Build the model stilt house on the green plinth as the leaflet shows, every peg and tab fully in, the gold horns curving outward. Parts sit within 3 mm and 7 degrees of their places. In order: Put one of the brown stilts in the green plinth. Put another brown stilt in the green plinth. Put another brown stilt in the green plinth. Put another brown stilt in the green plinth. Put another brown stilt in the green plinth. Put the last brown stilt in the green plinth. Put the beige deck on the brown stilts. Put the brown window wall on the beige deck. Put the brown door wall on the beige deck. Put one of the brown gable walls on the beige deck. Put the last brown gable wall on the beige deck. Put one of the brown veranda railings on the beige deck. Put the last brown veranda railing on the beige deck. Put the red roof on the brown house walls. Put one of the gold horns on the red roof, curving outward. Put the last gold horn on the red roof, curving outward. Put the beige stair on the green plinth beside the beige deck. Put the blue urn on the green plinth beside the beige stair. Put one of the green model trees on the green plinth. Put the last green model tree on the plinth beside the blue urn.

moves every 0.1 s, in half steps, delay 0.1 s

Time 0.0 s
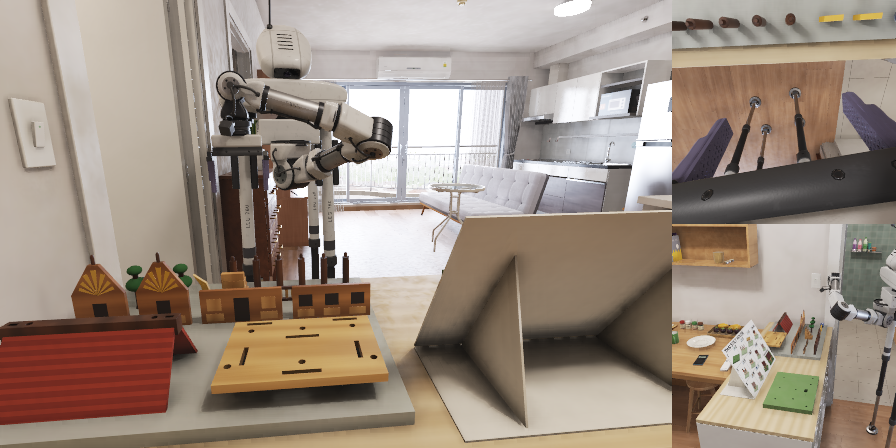C513 R442527453500600500404501473110e525496474

hold
R500496500
R500482500e500482500
R500464500e500464500
R500452500e500454500
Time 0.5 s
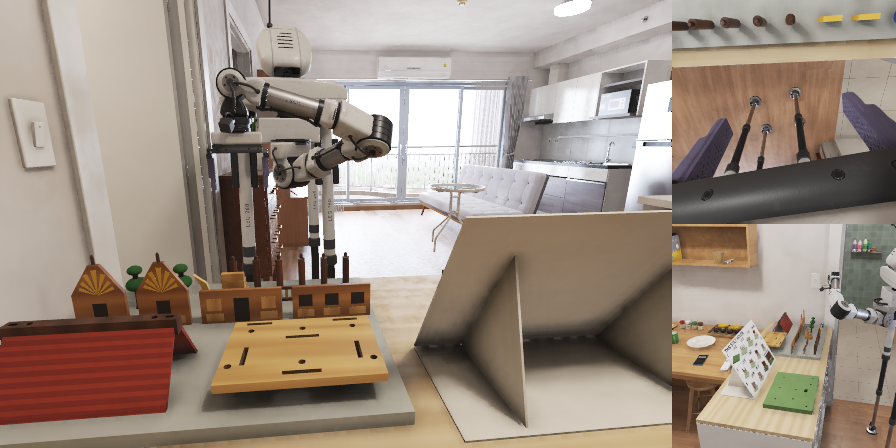C513 R442524453500600500404501473110e525494474

R500448500e498452500
R500450500e498452500
R500452500e500454500
R500456500e500456500
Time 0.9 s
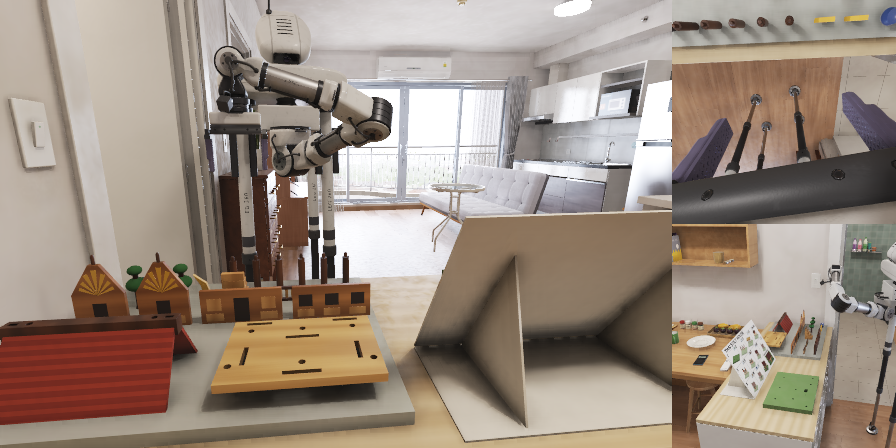C513 R442512453500600500404501473110e525482474

R500466500e502460500
R500482500e502474500
hold
hold
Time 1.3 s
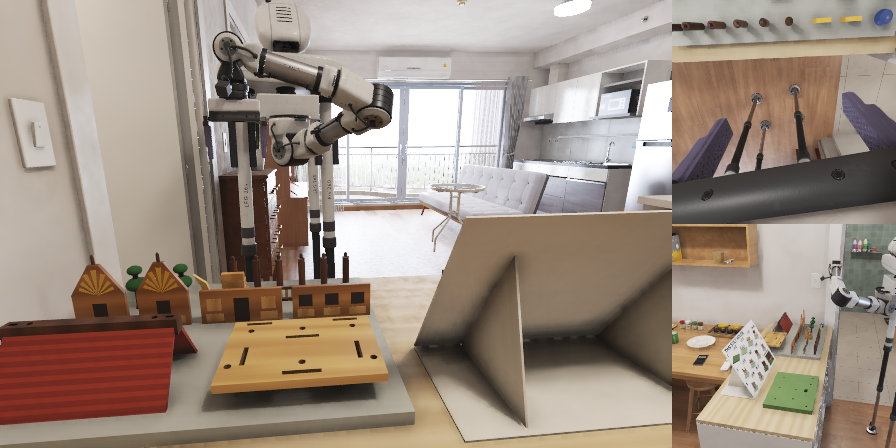C513 R442507453501600500404501473110e525476474

hold
hold
hold
B501502499
B503507496
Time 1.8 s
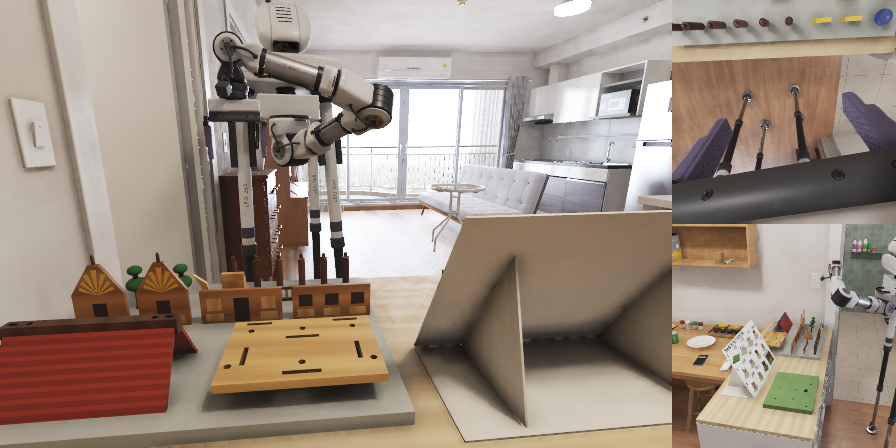C513 R442507453500600500404501473110e525476474

B505514493
B507521490
B509527487
B512532484
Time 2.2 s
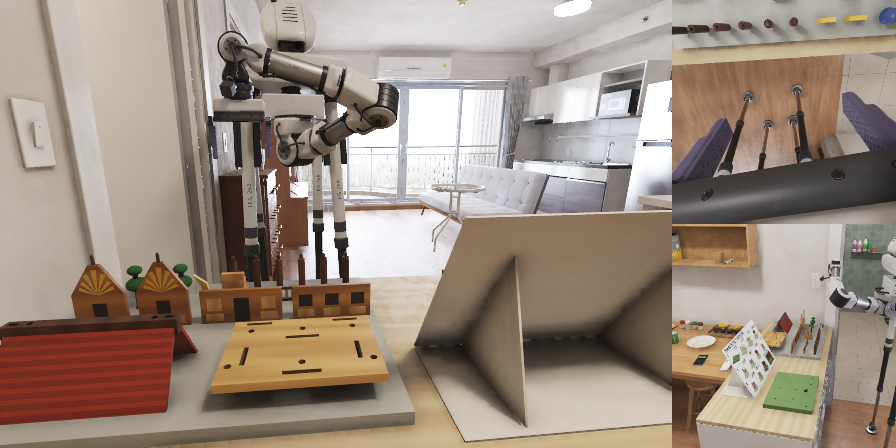C513 R446507453501600500403501475110e529476472

B514535482
B515538480
B515540479
B515542479
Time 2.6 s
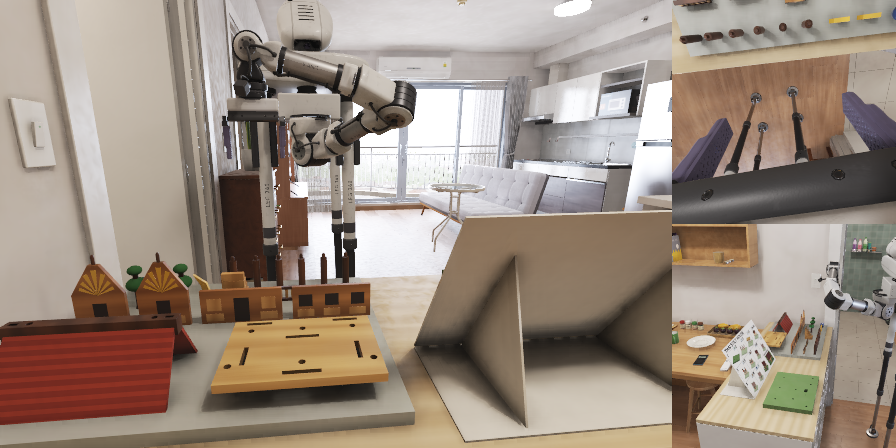C513 R454508451501600500402501481110e538476467

B515541479
B515540479
B514537481
B513534483
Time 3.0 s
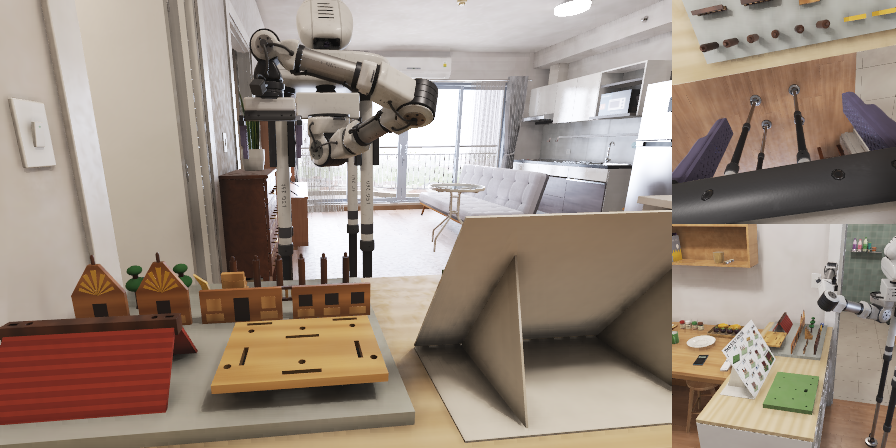C513 R464507450501600500401501487110e548476460

B511529485
B509524487
B506518490
B504512494
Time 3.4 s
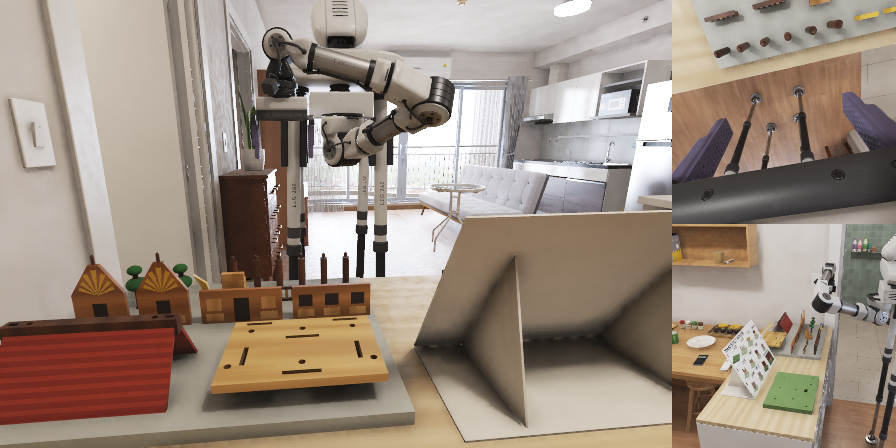C513 R471507448500600500400500491110e557476453

hold
hold
hold
hold
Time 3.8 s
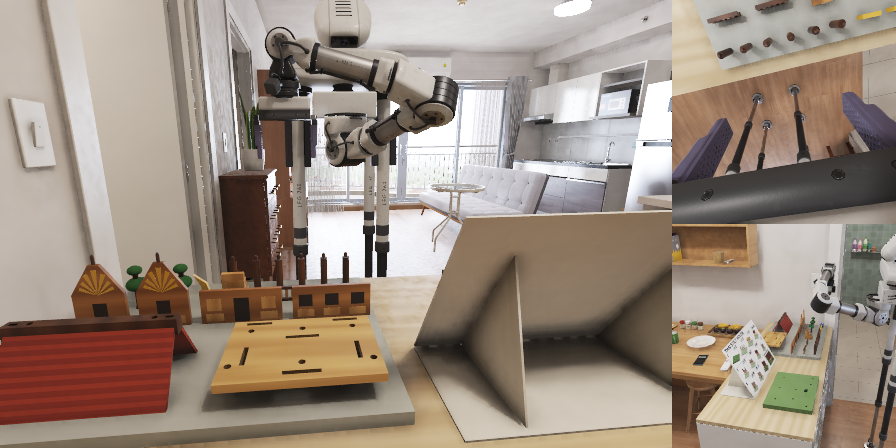C513 R472507448501600500400501492110e558476452

hold
hold
R498500502
R496502506502498502500
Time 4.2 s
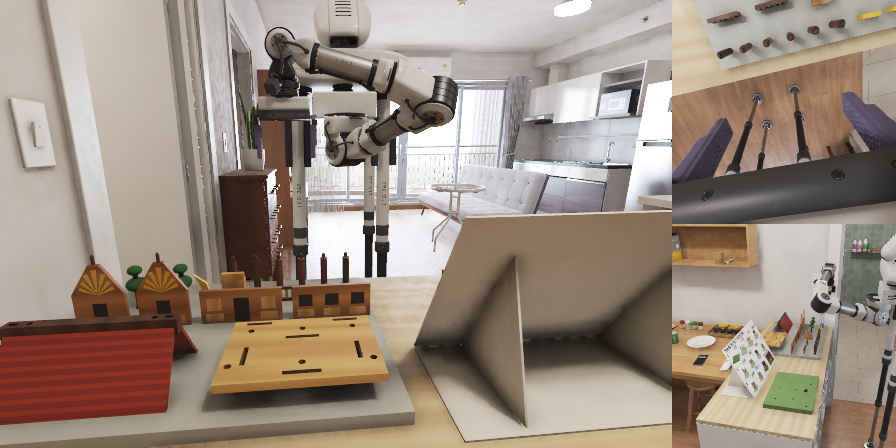C513 R472507448501600500400501492110e558476452

R491506514506496504500e502498502
R485508521510496506500e504494504
R479510529514494509500e504492506
R474512537518490511500e504492506
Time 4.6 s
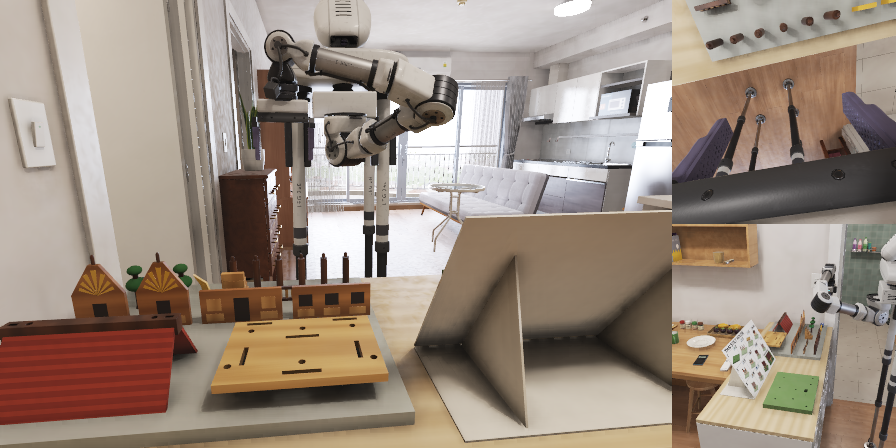C513 R469509451497600505401498489110e558476453

R470512543521486513500e506492508
R466510551525484513500e506490508
R462508558529480513500e508486510
R457506564533474515500e506488510
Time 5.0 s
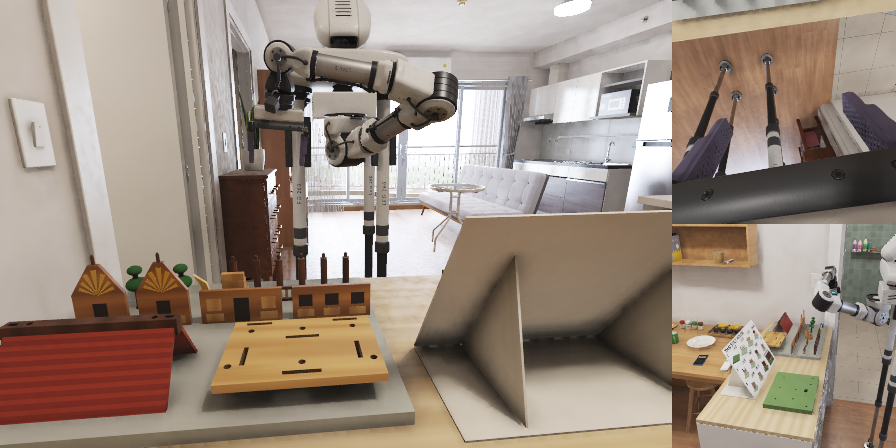C513 R462511463485596523403491475110e559473455

R455502568537470516500e509488512
R451496568543464514500e509486514
R447490566548458512500e507484514
R441484562554452512500e509484516
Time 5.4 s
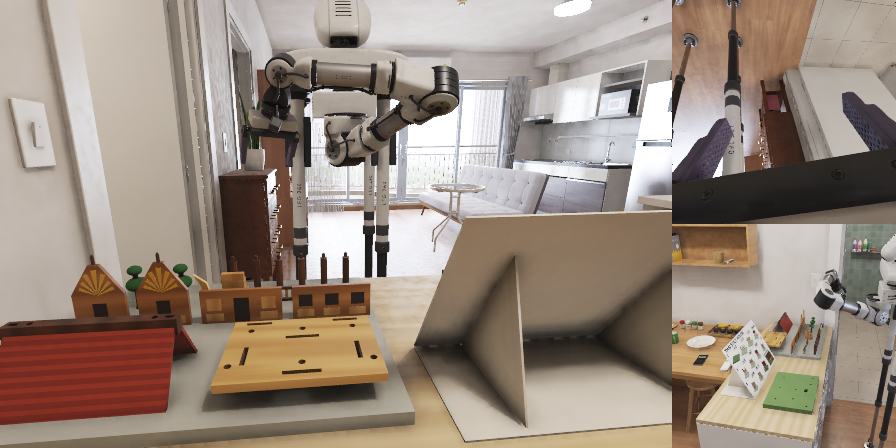C513 R453511475470586542412493453110e560470457

R440478554558446510500e511484518
R436472539562440507500e509484518
R435468521566434503500e509484518
R434468503570428499500e509482518
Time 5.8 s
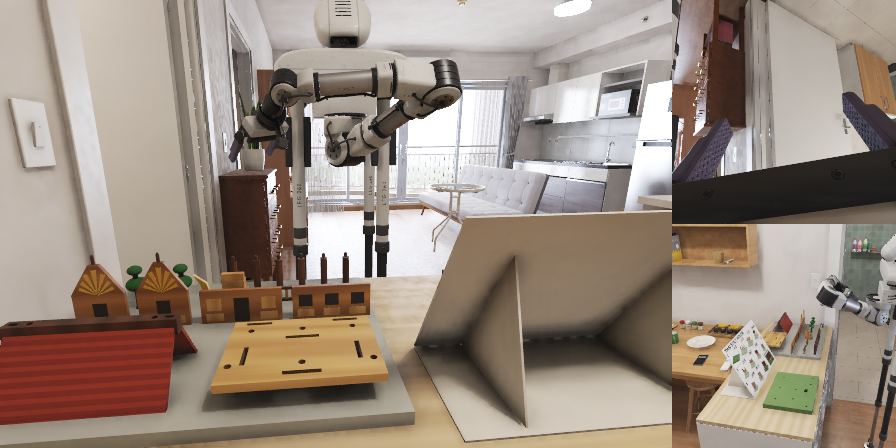C513 R440506486446563556438516423110e561466460

R435466481574420495500e509482520
R440466459582414491500e511482522
R446468440590410490500e511484522
R455472424599408488500
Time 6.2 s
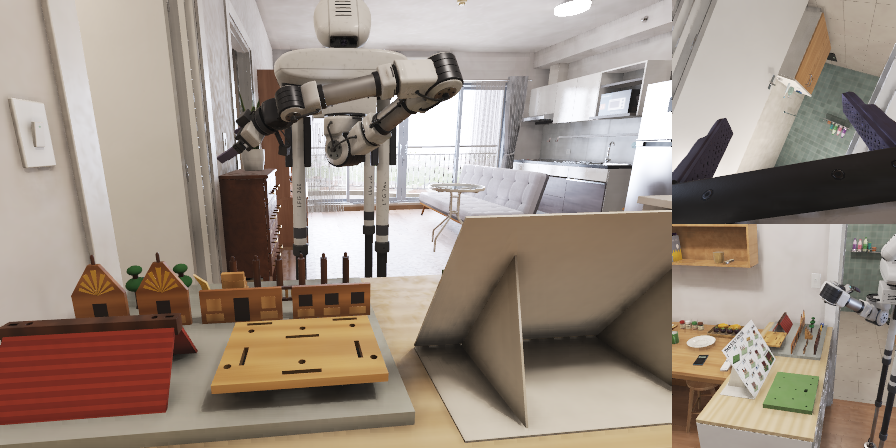C513 R426499481418537543489564424110e563461465

R469474417605408486500
R481476417611412489500
R493480424612418493500
R503488432614422497500
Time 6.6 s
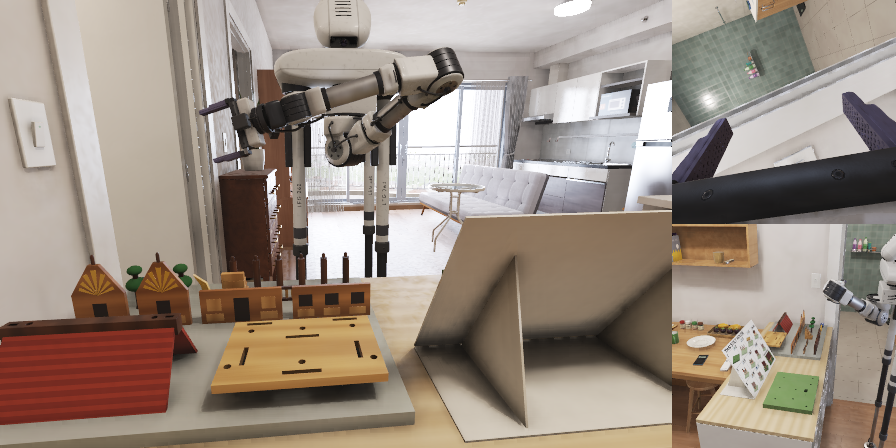C513 R420494462404527503527596510110e565457470

R514498441612424501500
R524508449608426500500e510500508
R536522451604426500500e508496512
R550538450596422498500e510500510
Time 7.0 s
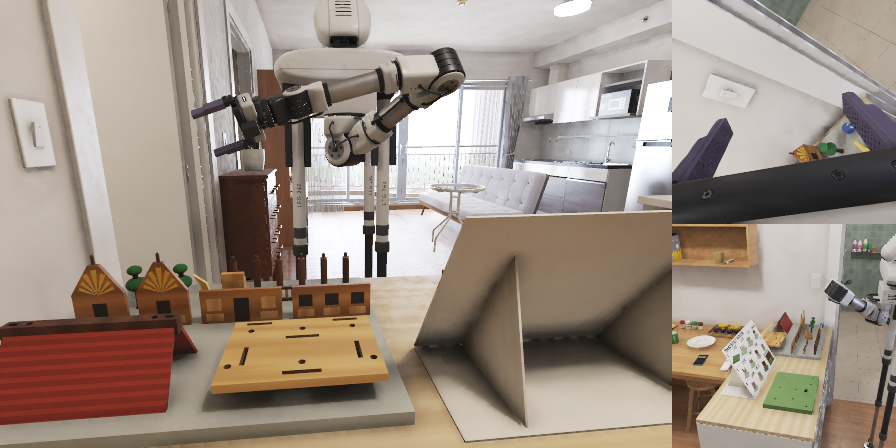C513 R424495451409535478505562578110e566457471

R572556445584422491500e516510511
R599572438565428479500e522516511
R619584437545442466500e526526511
R631590441530460455500e530534511
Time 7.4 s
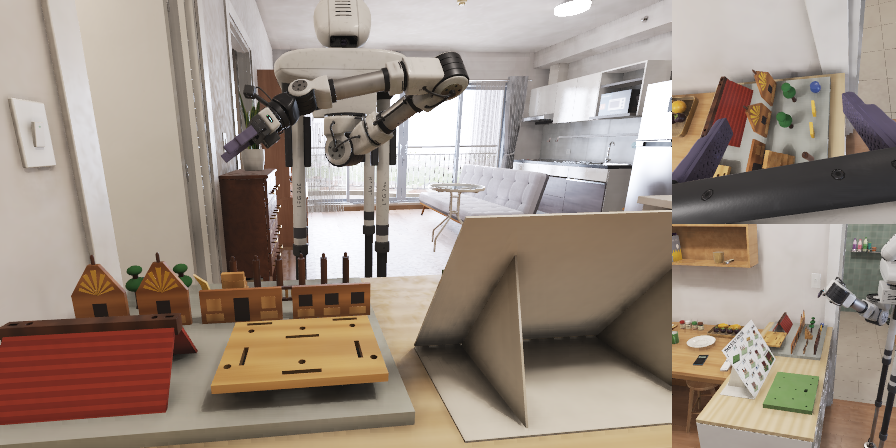C513 R441507439432561459460515590110e570459473

R638590452520478447500e530540509
R636584466516494445500e528540509
R623576481514506449500e526536509
R608566492516514455500e524534509
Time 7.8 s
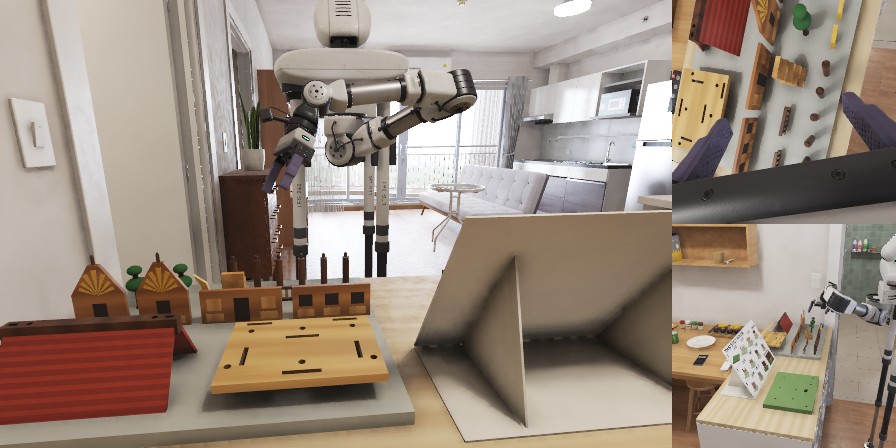C513 R469526431464586463453518587110e576468476

R596558500518518461500e520530509
R586552506519520467500e518528509
R578544511519522471500e514526507
R567538515519520475500e516524507
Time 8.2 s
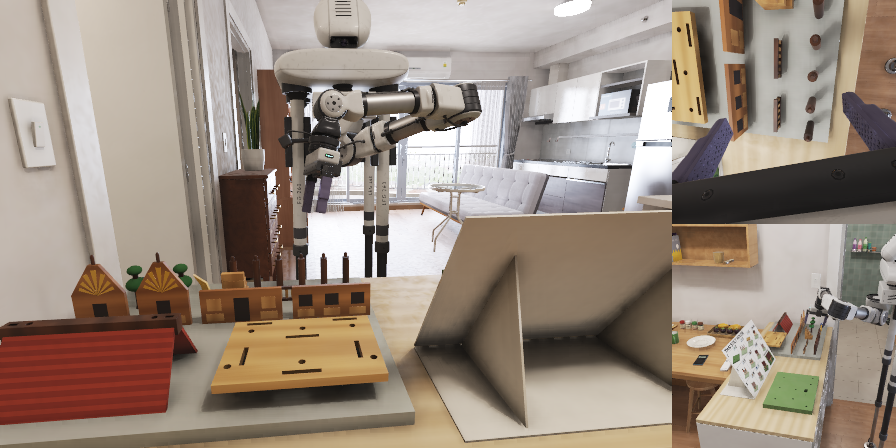C513 R491539432487597481472515595110e582477478

R557532516519518481500e510522504
R549526516517518485500e510518506
R541520516514516489500e506514506
R531516513512512491500e506512504
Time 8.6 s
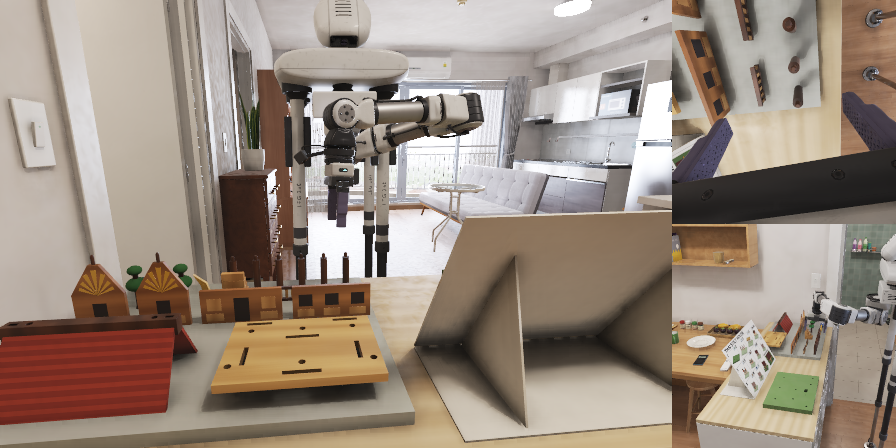C513 R501544435495600493485506599110e584480480

R524512511510508492500e504508502
R516508509508506494500e502504500
R508504504e502504500
R502502502
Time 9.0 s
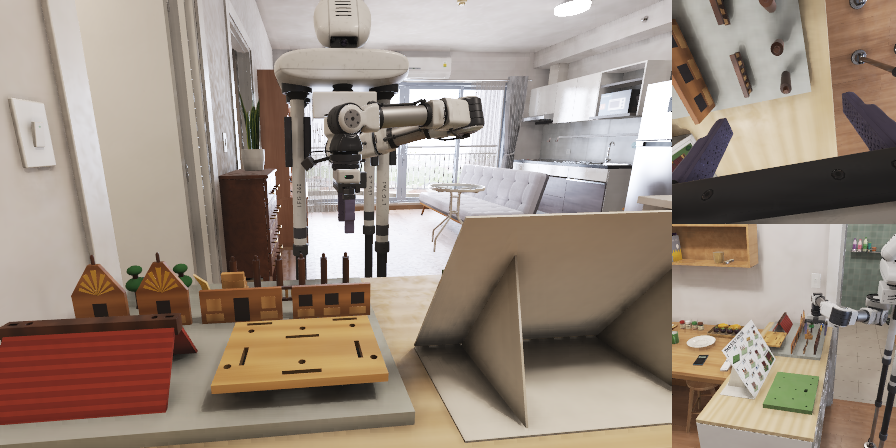C513 R505546437500600500491500600110e585482480

hold
R500500500
hold
R500506500500502500460
R500526500500502500460
R500546500500500500460
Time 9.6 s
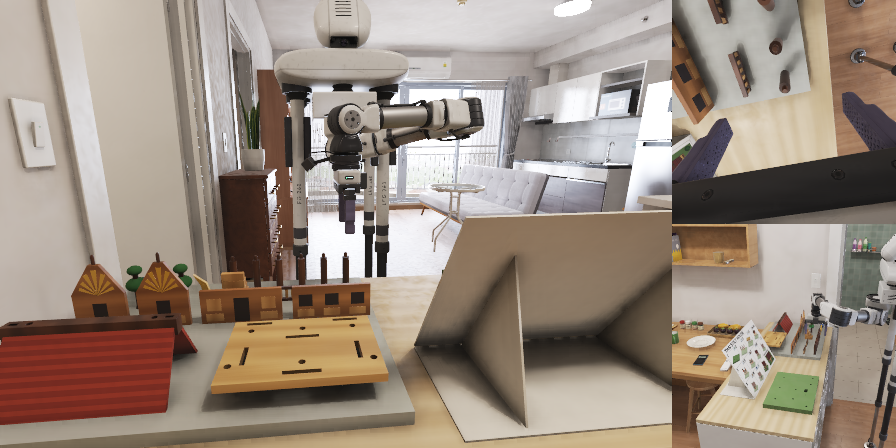C513 R505547437500600500491500600110e585483480

R498556500
R498560500500500500460e496524488
R500560500500502500460e496520490
R500560500500500500460e500526492
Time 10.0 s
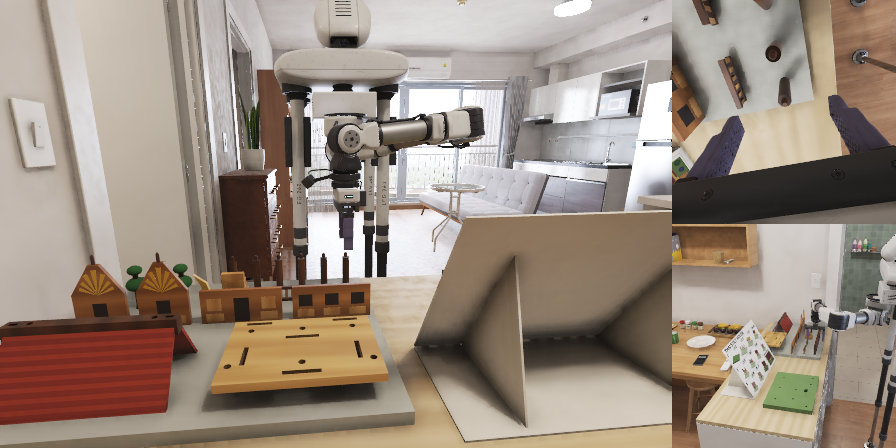C513 R505559438500600501492499600071e585489478

R500560500500500500469
R500558500
R500550500
R500538500
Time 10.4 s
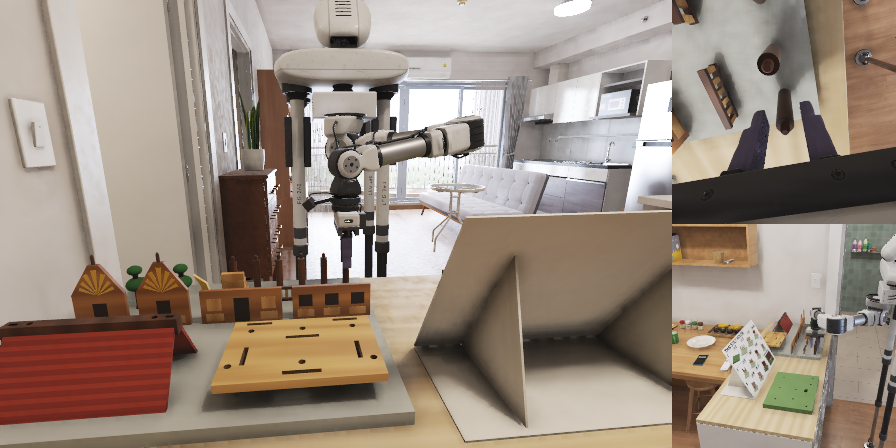C513 R505570438500600501492499600033e585495476

R500520500
hold
hold
R500498502500500500468
hold
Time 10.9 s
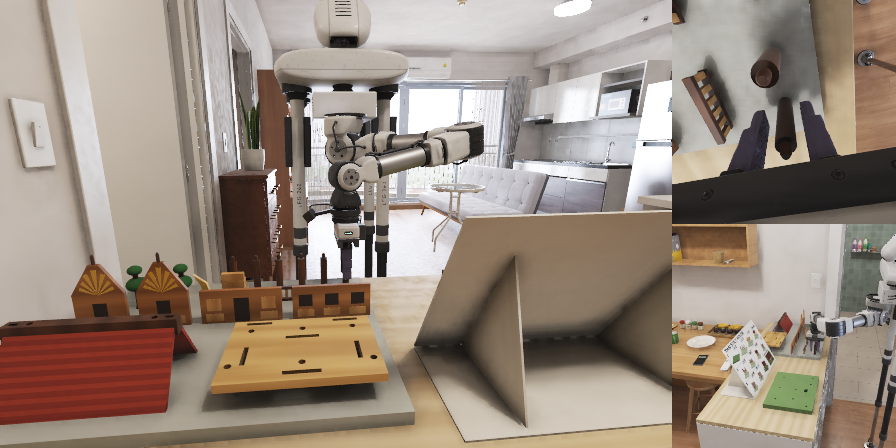C513 R505576438500600501492499600033e585498476

R500500500
hold
hold
hold
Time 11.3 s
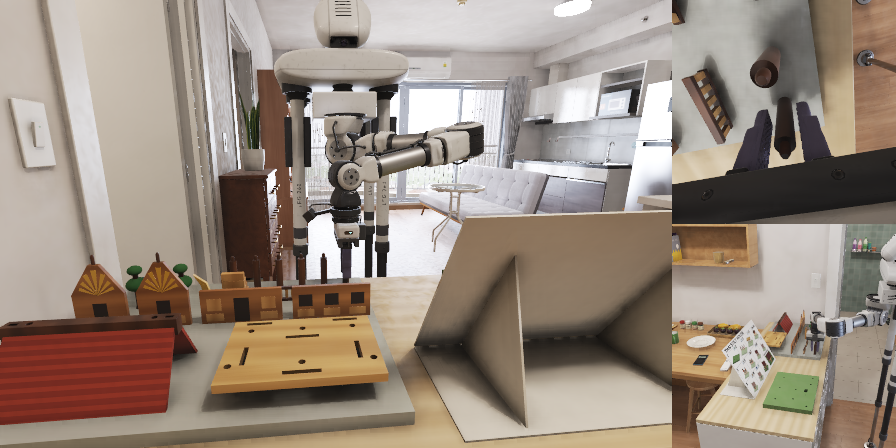C513 R505575438500600501492499600016e585498476

hold
hold
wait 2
R500484500
R504468500
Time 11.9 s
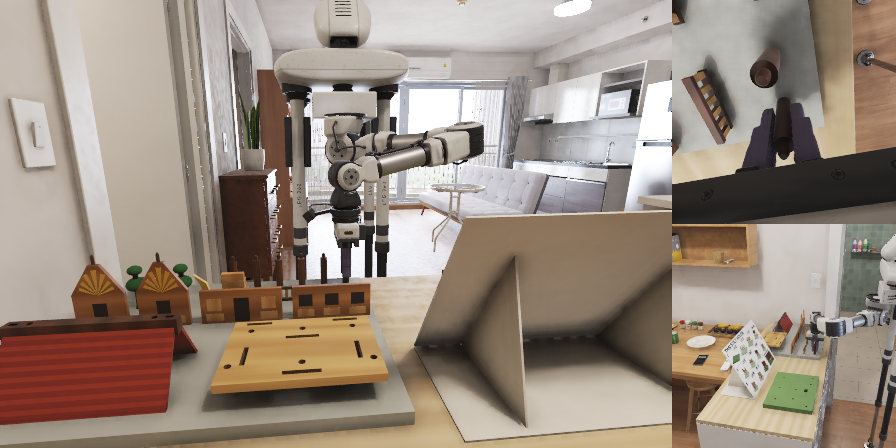C513 R505575438500600501492499600015e585498476

R522460497e507472520
R544464494e516470539
R579476485
R609490482
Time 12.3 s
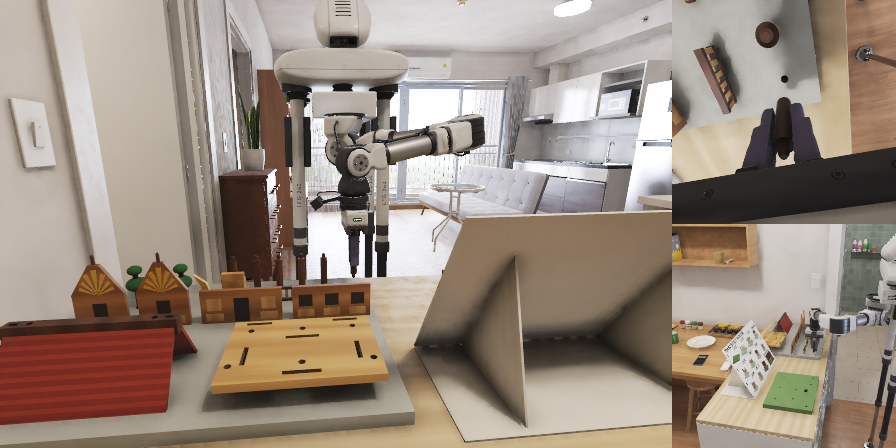C513 R512568437500600501492499600015e587493480

R625496481e534496589
R627498479e527494581
R629498479e519496571
R629498479e514498561
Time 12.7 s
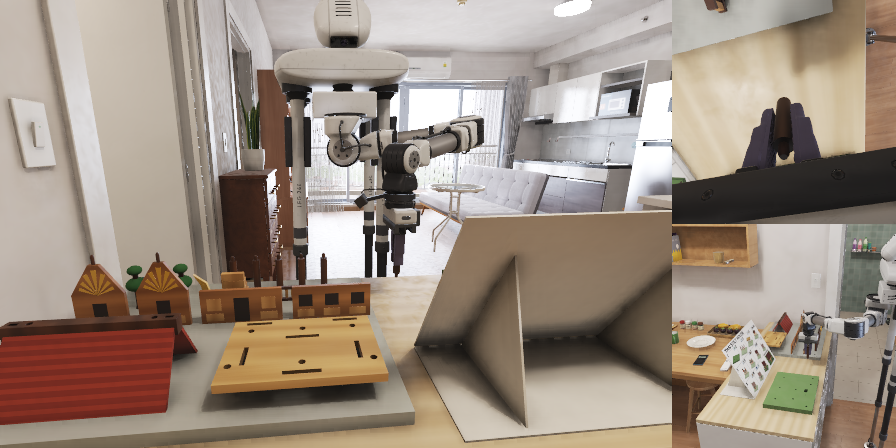C513 R541567432500600501492499600015e595492502

R627498479e510500550
R627496479e506504538
R627496481e505504530
R627496481e503506520
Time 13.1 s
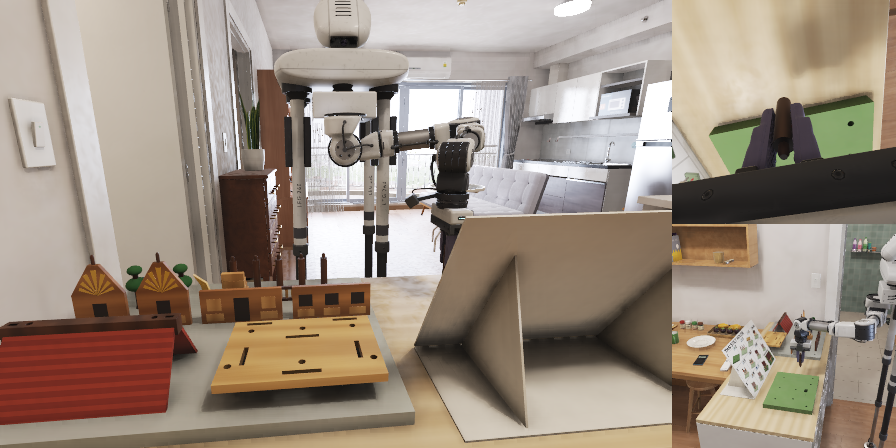C513 R565566428500600501492499600015e597492510

R627498479e502506510
R627498479e502510504
R627498479e500510494
R627496479e499510484
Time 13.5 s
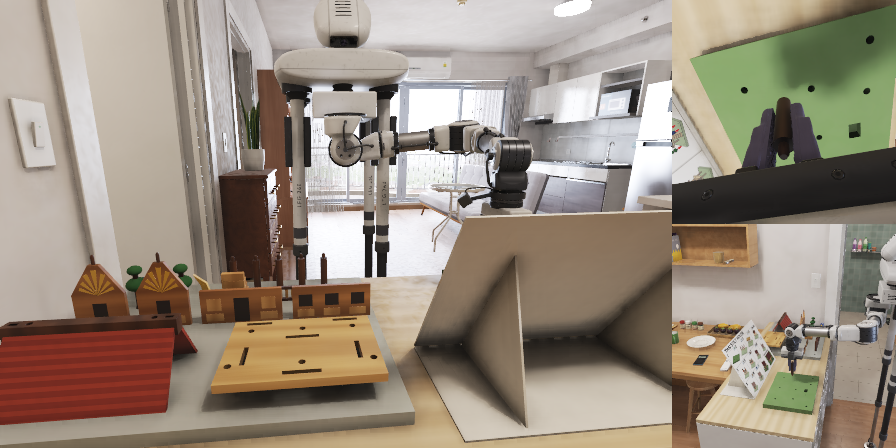C513 R595565423499600501492499600015e597494512

R627498477e497514470
R625496477498498498500e496514462
R621498479e492510456
R615500481e488512447
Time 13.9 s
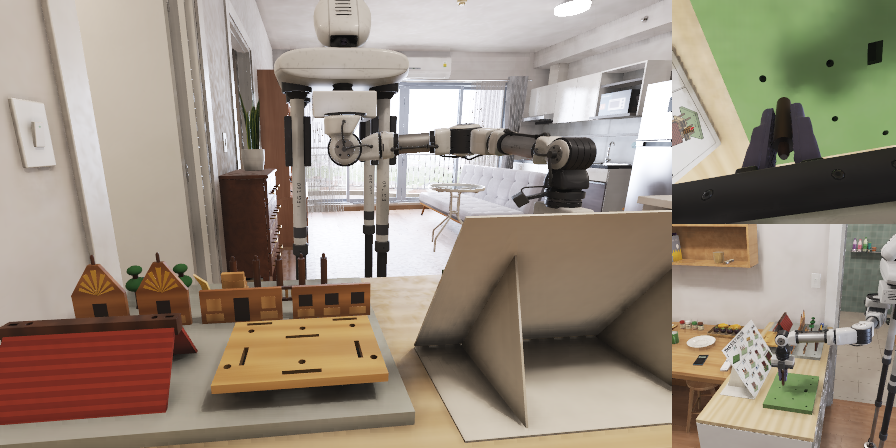C513 R619565419499600501491499600015e597497507

R587512484
R555526488
R524522493
hold
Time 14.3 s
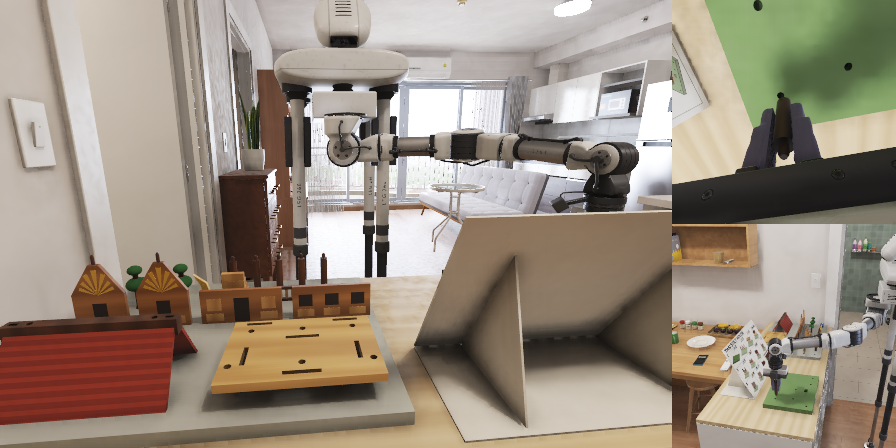C513 R635568416500600500491500600015e594501497

hold
hold
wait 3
R498500498
hold
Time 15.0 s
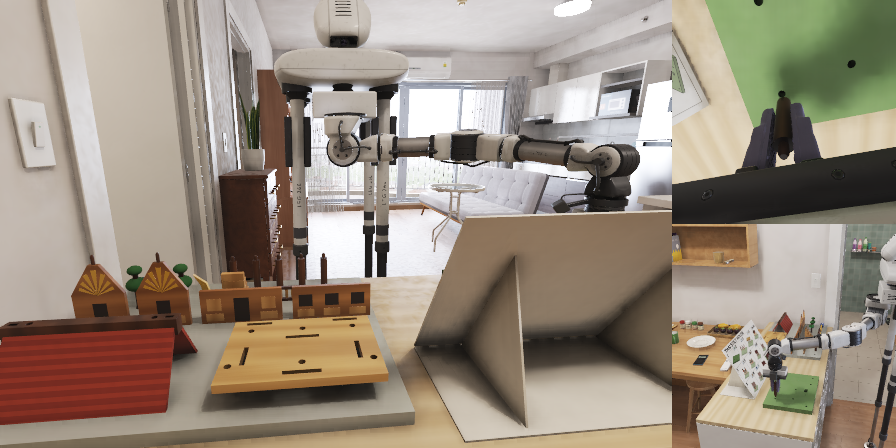C513 R635568416500600500491500600015e594501496

hold
hold
R500502500
R500506498
R500510498
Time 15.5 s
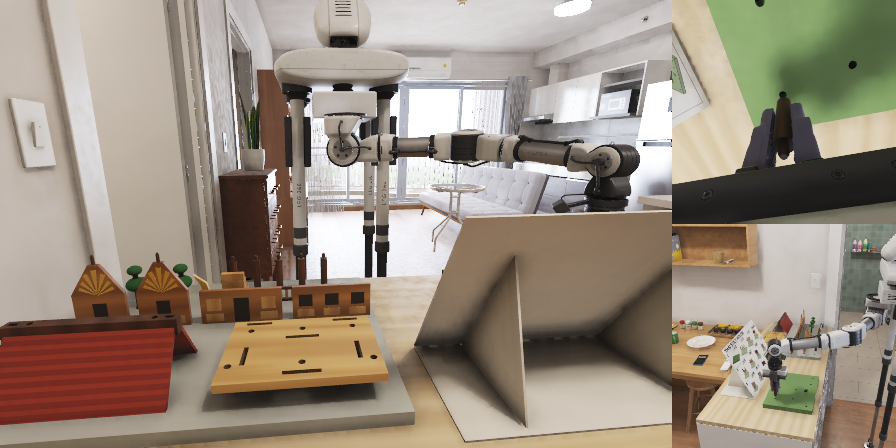C513 R635569416500600500491500600015e594501496

R500512498502502500500
R500512500
R498510500500500500500
R500510500
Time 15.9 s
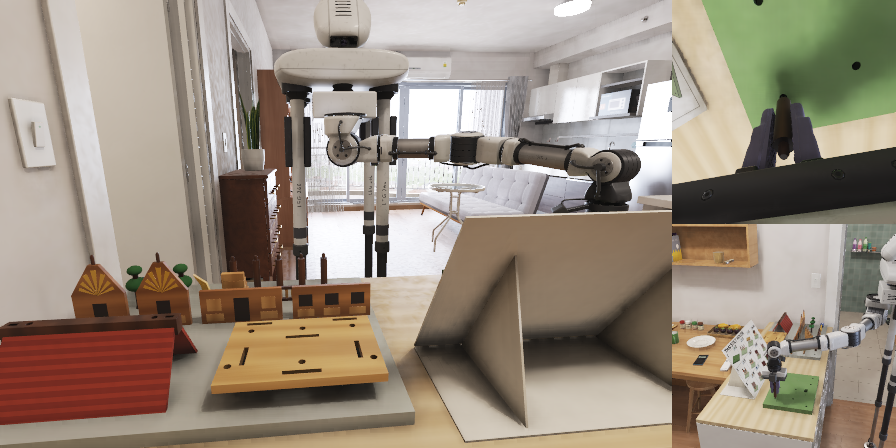C513 R635571415500600501492499600015e594503495

R500510500
R500512498
R500512498
R500512500
